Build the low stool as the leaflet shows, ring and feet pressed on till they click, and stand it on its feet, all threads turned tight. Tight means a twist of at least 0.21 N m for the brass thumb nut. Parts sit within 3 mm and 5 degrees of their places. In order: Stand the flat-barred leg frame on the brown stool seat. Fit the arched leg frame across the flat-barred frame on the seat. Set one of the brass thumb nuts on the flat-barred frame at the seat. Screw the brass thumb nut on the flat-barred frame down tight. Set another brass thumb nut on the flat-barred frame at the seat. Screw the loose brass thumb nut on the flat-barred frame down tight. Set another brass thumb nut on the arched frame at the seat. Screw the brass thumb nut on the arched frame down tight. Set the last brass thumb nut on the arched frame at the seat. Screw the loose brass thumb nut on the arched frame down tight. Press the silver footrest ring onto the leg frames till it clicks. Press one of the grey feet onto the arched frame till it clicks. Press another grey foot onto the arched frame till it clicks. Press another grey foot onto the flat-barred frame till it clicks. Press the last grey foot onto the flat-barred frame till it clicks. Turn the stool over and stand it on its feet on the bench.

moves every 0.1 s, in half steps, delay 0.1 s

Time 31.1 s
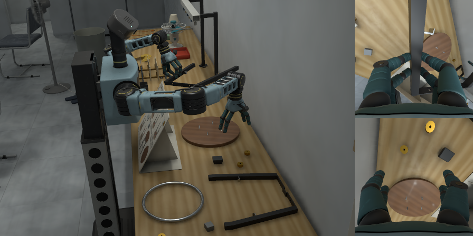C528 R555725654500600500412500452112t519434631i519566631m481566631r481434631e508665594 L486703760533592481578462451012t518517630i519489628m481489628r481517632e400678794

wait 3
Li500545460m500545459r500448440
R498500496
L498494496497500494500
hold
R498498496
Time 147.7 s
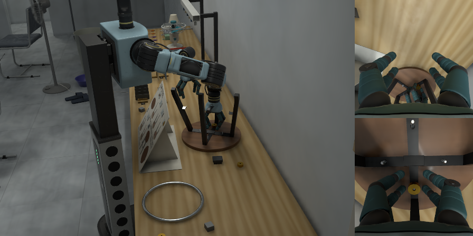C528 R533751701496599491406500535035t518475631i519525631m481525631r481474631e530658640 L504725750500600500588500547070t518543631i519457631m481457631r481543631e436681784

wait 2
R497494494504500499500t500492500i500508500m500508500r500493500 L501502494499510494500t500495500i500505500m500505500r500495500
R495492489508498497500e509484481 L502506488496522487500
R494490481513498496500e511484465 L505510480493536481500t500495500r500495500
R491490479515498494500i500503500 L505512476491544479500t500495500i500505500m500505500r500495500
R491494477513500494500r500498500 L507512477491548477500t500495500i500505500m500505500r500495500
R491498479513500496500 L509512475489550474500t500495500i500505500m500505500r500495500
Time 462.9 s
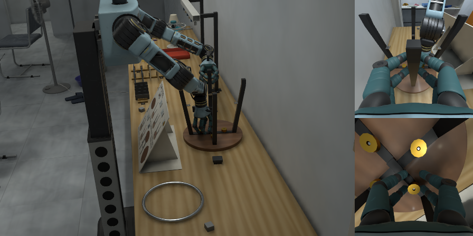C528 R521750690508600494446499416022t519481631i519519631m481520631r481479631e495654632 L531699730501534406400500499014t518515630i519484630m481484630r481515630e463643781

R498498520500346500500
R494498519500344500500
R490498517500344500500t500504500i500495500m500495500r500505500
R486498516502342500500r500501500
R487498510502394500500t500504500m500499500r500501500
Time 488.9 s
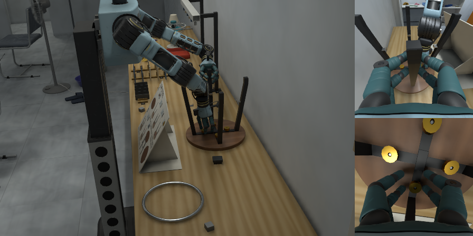C528 R525750694509599504536500407036t519474631i519526631m481526631r481474631e498652633 L531699730501535406400500499011t518513629i519486631m481484630r481515630e463643782

Rt500501500i500499500
hold
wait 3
R496500496502498500500t500503499i500496499m500496499r500504499 Lt500488495i500522489m500524489r500477490
R494502497t500510497i500486496m500485496r500514496 Lt500476486i500539472m500540472r500461473
R493504495500496500500t500505499i500493499m500492498r500507499 Lt500465473i500549450m500550450r500450451
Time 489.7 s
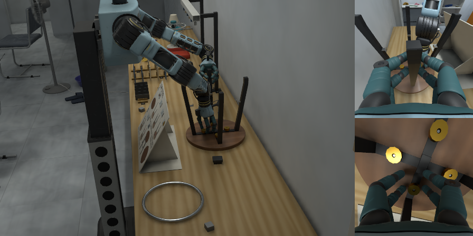C528 R526750695509599504544500410033t519475631i519525631m481525631r481475631e498651633 L531699730501535406400500499011t518513629i519486631m481484630r481515630e463643782

R494502497t500511497i500484495m500483494r500516495 Li500548449m500550449r500450449
Rt500495501i500506502m500505501r500496501 Li500547451m500549450
R496500498500498500500t500495502m500506502r500495502 Li500545453m500548452
Rm500507502 Lr500450450
R498498498t500504501i500498501m500497501r500498501 Lt500467475i500544454
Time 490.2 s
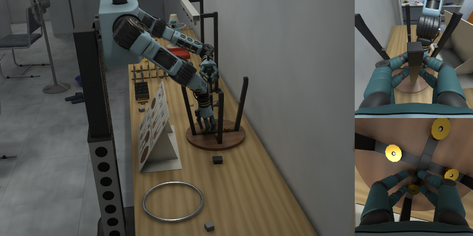C528 R525751694509600505546500411022t519480630i519518630m481521630r481478631e498651634 L531699729501537407400500499004t518511628i519491629m481486628r481514630e463642782

Rt500508500i500493501m500491500r500501500
Rt500511496i500483494m500481493r500520493
Rt500504500i500497500m500495500r500506500
Rt500504499i500494498m500491497r500509498
Rt500518491i500474485m500467482r500532483
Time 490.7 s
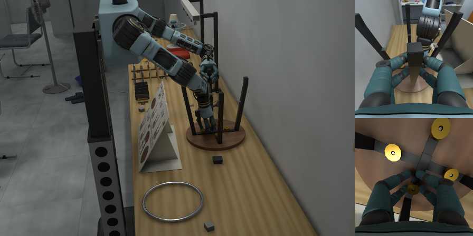C528 R525751694509599505546500411006t519488629i519510629m481517631r481480631e498651634 L531699729501537407400500499003t519510628i519491629m481486628r481514630e462642782

Rt500532478i500457463m500450459r500549461
Rt500532474i500458454m500448446r500553449
Rt500526481i500465465m500450455r500549458
Rt500520486i500470474m500455464r500545467
Rt500515490i500476481m500460473r500539475
Rt500509494i500484488m500467481r500532483
Rt500504497i500492494m500475487r500524489 Lt500469477i500542456r500450449
Rt500498500i500501499m500484493r500515494
Rt500492503i500511504m500494498r500505498
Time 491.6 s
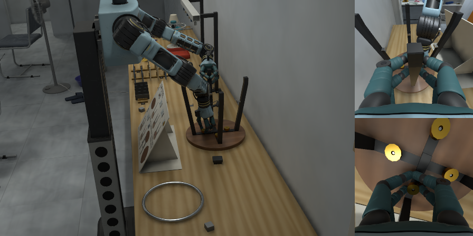C528 R525751694509599505546500411000t519492627i519503625m481516631r481481631e498651634 L531699729501537407400500499001t519510628i519492629m481486628r481514630e462642782

Rt500491503i500512504m500495498r500503499
Rt500501500i500499499m500484493r500515494
Rt500521488i500472480m500461475r500539477
Rt500534475i500456457m500449452r500552454
Rt500529476i500462459m500448446r500553449
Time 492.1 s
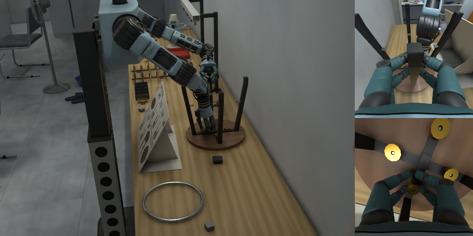C528 R525751694509599505546500411000t519492627i519505625m481516631r481480630e498651634 L531699729501537407400500499001t519510627i519492628m481486628r481514630e462642782

Rt500523483i500469470m500451455r500550458 Lt499469477m500548453r500450448
Rt500518487i500475478m500455464r500546466
Rt500513492i500481485m500461473r500540475
Rt500508495i500488491m500467480r500533482
Rt500502499i500496497m500475487r500525489
Rt500496502i500505502m500484493r500516494
Rt500490504i500513506m500493498r500506498
Rt500489504i500515506m500496499r500504499
Rt500501500i500500501m500485494r500516495 Lt499470477i501541457r500450447
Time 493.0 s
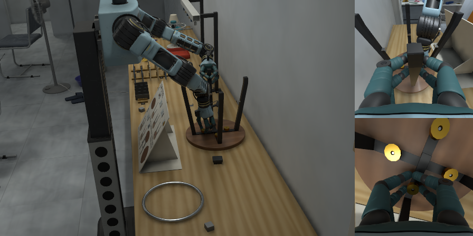C528 R525751694509599505546500411002t519488627i519506625m481516631r481479631e498651634 L531699729501537407400500499000t519509627i519493628m481486628r481514630e462642782

Rt500522488i500472480m500462475r500540477
Rt500536474i500455457m500449452r500553454
Rt500530476i500461459m500449447r500554449
Rt500523484i500470472m500452455r500551457
Rt500518488i500476480m500456464r500547465
Rt500513492i500482487m500461473r500541474
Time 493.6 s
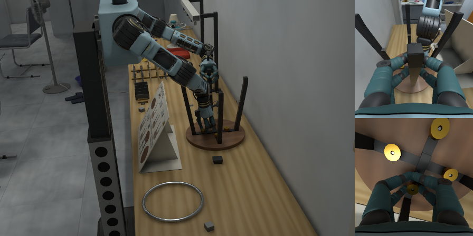C528 R525751694509599505546500411000t519492625i519502622m481515630r481480631e498651634 L531699729501537407400500499000t519509627i519493628m481486628r481514630e462642782

Rt500507496i500489493m500468481r500534482 Lt500470478i501541458r500451446
Rt500502500i500497499m500475488r500526489
Rt500496503i500506503m500484494r500517494
Rt500490505i500514506m500494498r500507498
Rt500489504i500515506m500496499r500505499
Rt500509496i500489494m500473486r500529487
Rt500529481i500464471m500454464r500548466
Rt500537471i500456453m500449446r500555447 Li501540459m501548453r501451445
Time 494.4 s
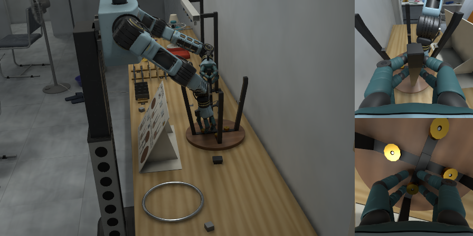C528 R525751694509599505546500411012t519484629i519512627m481516631r481479631e498651634 L531699729501537407400500499000t519509627i519494628m481486628r481514630e462642782

Rt500525480i500468467m500450450r500553452
Rt500519486i500475478m500454460r500549461
Rt500514491i500482486m500459469r500545470
Rt500509495i500488492m500465477r500538478
Rt500504498i500496497m500472484r500531485 Lt499471479i501540460r501451445
Rt500498501i500504502m500480490r500522491
Rt500492504i500511506m500489496r500513496
R498498498500502500500t500488506i500517508m500497499r500505499
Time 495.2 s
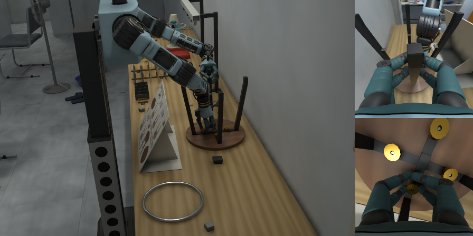C528 R525751694509599505546500411000t519490626i519503621m481515631r481479631e498651634 L531699729501537407400500499000t519509627i519494628m481486628r481514630e462642782

R500498496500512500500t500499501i500503503m500486494r500517494
R500498496500524500500t500520488i500475483m500463475r500540476
R499500494500532500500t500536473i500456458m500450451r500554453 Li501540460m501548453r501451444
R499498494500536500500t500531475i500461459m500449447r500555448
R499498494500536500500t500522484i500471473m500452456r500551457
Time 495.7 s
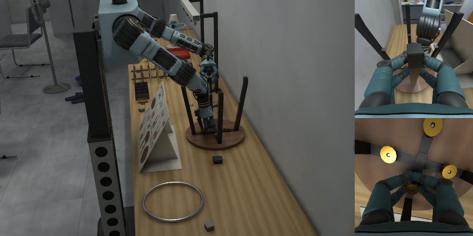C528 R525751694509600504536500407000t519493625i519501621m481514630r481479631e497651634 L531699729501537407400500499000t519509627i519494628m481486628r481514630e462642782

R501498494500534500500t500517489i500477482m500456465r500547466
R501498494500526500500t500512493i500484488m500461473r500542474
R500498496t500507497i500491495m500468481r500535482
Rt500501500i500498499m500476487r500527488
Rt500496503i500507504m500484494r500518494
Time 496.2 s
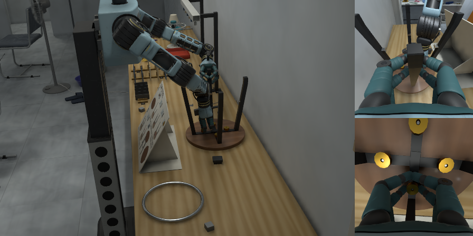C528 R525751693509600502520501402000t519492625i519501621m481515630r481479631e497652633 L531699729501537407400500499000t519509627i519494628m481486628r481514630e462642782

Rt500490505i500515507m500494498r500508498
Rt500489505i500516507m500496499r500505499 Li501540461m501548454r501451443
Rt500502499i500498499m500482492r500520493
Rt500524486i500470479m500460473r500543474 L498498498500500500500
Rt500537471i500455454m500449449r500555450
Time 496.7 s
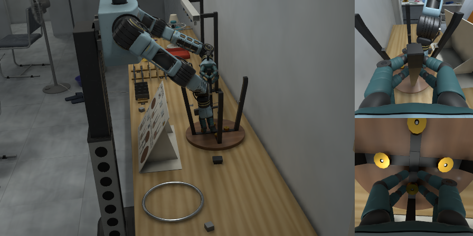C528 R525751693509600502518500402010t519486629i519511626m481515631r481478631e497652633 L531699729501537407400500499000t519508627i519494628m481486628r481514630e462642782

Rt500530476i500462461m500449446r500555447
Rt500526479i500468467m500450447r500555448 Lt499472480i501539461m501548453
Rt500525480i500470470m500450447 Li501539462m501548453r501451442
R500498500500496500500t500521484i500474476m500452455r500552456 Lt500484491i501525482m501533479r501463474
R500500502500484500500t500517488i500479482m500456463r500548464 Lt500498500i500503499m500503499r500496499
R498500504498478500500t500512493i500485489m500461472r500543473 Lt501500500i500501500m500501500r500499500
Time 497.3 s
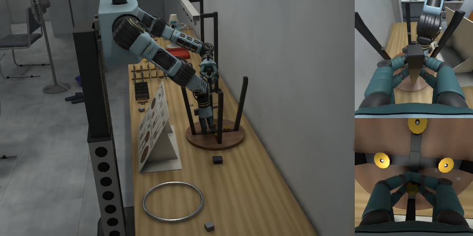C528 R525751693509600502519500402000t519493625i519501620m481514630r481479631e497652633 L531699729501540408400500499000t518508627i519494628m481486628r481514630e462642783

R494500505498480500500t500506497i500492495m500467480r500536481 Li500501500m500501500r500499500
R491500505t500501500i500499500m500475487r500528488 Lt500498499
R487498506t500496503i500507504m500483493r500519493
R485498506t500490505i500515507m500493498r500509498 Li500503498m500503499r500497499
R480500504502500500500t500489505i500516507m500496499r500504499 Li500504498m500504499
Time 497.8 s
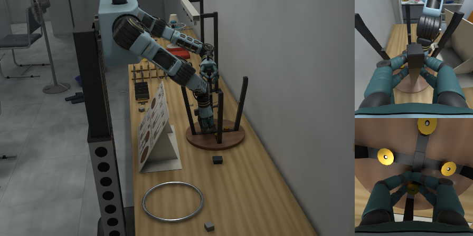C528 R525751694509600502530499405000t519491626i519502621m481516631r481479631e497652634 L531699729501538407400500499002t519510628i519492629m481483629r481517630e462642782

R480500504t500507497i500492496m500473487r500525489 Lt499496498r500496499
Rt500527482i500466474m500453465r500544469 Li500505498m500505499
R490498503t500537470i500455454m500446444r500550451 Li500505497r500495498
Rt500525480i500468468m500449450r500545457 L498500500t500496498i500506497m500506498r500495498
R502498502t500521485i500474475m500464461r500531468
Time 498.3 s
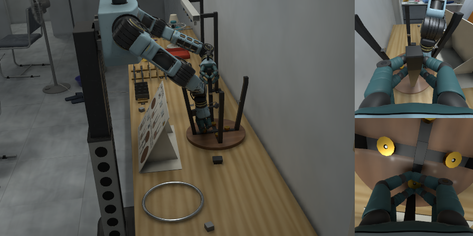C528 R522751695509600503530500405000t519493625i519501620m481504626r481498624e497652634 L531699729502538407400500498000t518508627i519493628m481483629r481515630e462642782

Rt500507496i500490493m500478482r500515489 Lt500497499m500508497r500495498
Rt500487506i500517508m500506501r500489506 Lt500497499m500508497
Rt500478508i500530511m500520505r500475509 Li500505498m500509497
Ri500529510m500521506 Lm500510497
Rt500488502i500524507m500521505r500480505
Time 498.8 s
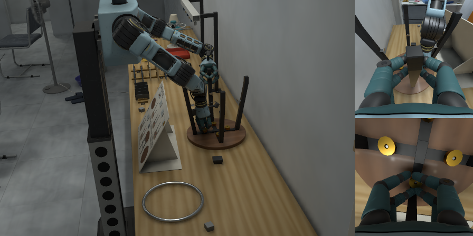C528 R522751695509600503530500405008t519483630i519507623m481508627r481493625e497652634 L531699729501537407400500499000t518507627i519494628m481483629r481515630e463642782

Rt500498500i500511503m500515502r500492502 Lt501498499m500511496
Ri500501501m500504500 Lm500511496r500494498
Rt500502500i500497501m500498500r500500501 Li500505498m500511496
Rt500503499i500496500r500501500 Lr500493498
Lm500512496
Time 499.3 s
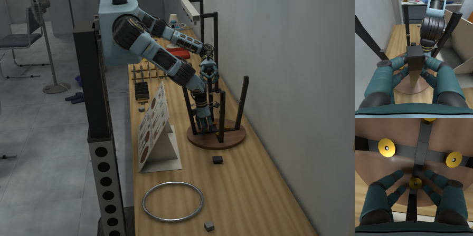C528 R522751695509600503530500405039t519473632i519528631m481528632r481475631e497652634 L531699730501537407400500499000t519508627i519494628m481484629r481516630e462642782

R498498498i500498500m500498499r500501500 Li500505497m500512495
Rt500501500i500498500r500501500 Lm500513495r500492498
Rt500501500r500501500 Lr500492497
Rm500499500 Lt499499499
Rt500501500r500501500 Lt499500500m500514495r500491497
Rt500501500i500499500 Lm500514494
Rt500501500 Lt500499500i500505498
Lm500515494
Lr500490496
Rt500504500i500496500m500496500r500504500 Lt500507504i500493503m500512498r500493499
R497498494498500504500 Li500491503
R497498490497500508500t500505500m500495500r500505500 Lt500506503i500489503m500512499
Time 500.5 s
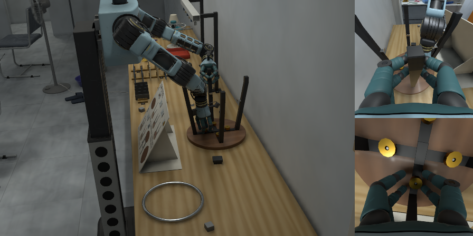C528 R522751695509600503530500405030t519477631i519523631m481523631r481477631e497652634 L531699730501537407400500499000t518510628i519494628m481484629r481516630e462642782

R497498490497500510500t500505500i500496500m500495500r500504500
Rt500505500i500496500m500495500r500504500 Li500496501r500492498
Rt500505500m500495500r500504500
Rt500505500i500496500m500495500r500504500
Rt500505500i500496500m500495500r500504500
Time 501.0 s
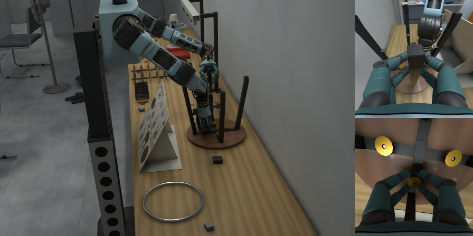C528 R522751694504600501530500405016t519485631i519517631m481516631r481483631e497652634 L531699730502537407400500498015t518516631i519484631m481484632r481516632e462642782

Rt500505500m500495500r500504500 Lm500512496
Rt500505500i500496500m500495500r500504500
Rt500505500m500495500r500504500
Rt500505500i500496501m500494500r500499501
Ri500496501m500494500 Lr500491497
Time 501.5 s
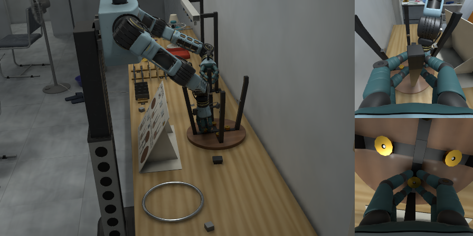C528 R522751694504600501530500405004t519492631i519512631m481510631r481489631e497652634 L531699730502537407400500498015t518516631i519484631m481484632r481516632e462642782

Ri500496500r500497500
Ri500495500 Lm500512495
Rt500503499i500497499m500495498r500504499
Rt500508496i500490495m500488494r500512496
Rt500513494i500483491m500481490r500519492 Lm500511495r500491496
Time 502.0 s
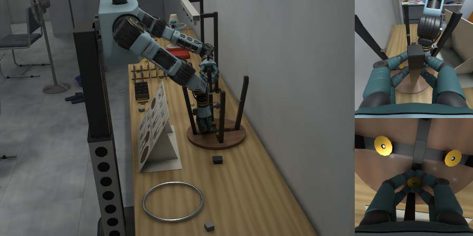C528 R522751694504600501530500405000t519495632i519509632m481506632r481488631e497652634 L531699730502537407400500498015t518516631i519484631m481484631r481516632e462642782

Rt500514493i500481490m500480489r500518491
R494498499m500481489 L493500495496502500500
R492498497r500517492 L494498497494502501500
R486498498 L491498495494504501500
R480498498 L489498495496504500500m500512496
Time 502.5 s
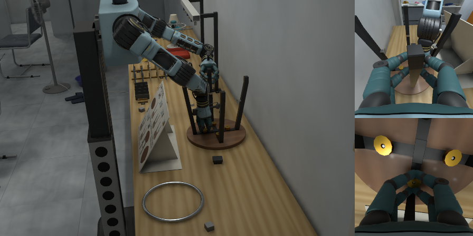C528 R522751694504600501530500405000t520500630i519506630m481501630r481494629e497652634 L531699730501536407400500499015t518516631i519484631m481484631r481516631e463642782

R473498497r500515492 L485498494498506500500
R468498498 L485498492498508500500
R470498497i500482490 L487498491500508500500m500511497r500491497
R473498497 L489498491r500490497
R480498498 L493498493500504498500
